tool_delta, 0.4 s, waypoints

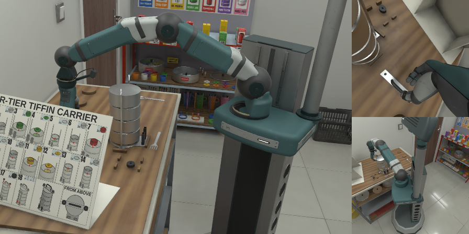R -332 628 1224, 6 80 59, -16 60 -79, 25, tips 16 26 124, 21 65 124, 4 68 125. Base. Camera 1620, 3 45 90, 100 -6 0

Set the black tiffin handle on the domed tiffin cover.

R499500509500500500504t499499501i500502500m500502500
